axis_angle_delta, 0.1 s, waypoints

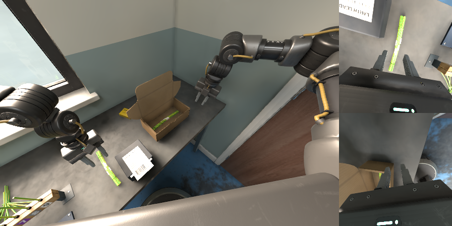R 555 -248 121, 10 16 -98, -62 -76 -19, 28. L 329 251 79, -16 -13 -98, -62 78 0, 44. Base. Head -9 49. Camera 127 -12 554, 64 -10 -76, -15 -99 0

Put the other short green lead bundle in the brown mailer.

right position: 0.0 0.0 0.0
left position: -0.2 0.0 -1.3; rotation: 0.43 -0.09 0.90 0.1; gripper: 3.8
base: 0.0 0.0 0.0
head: -0.8 0.0
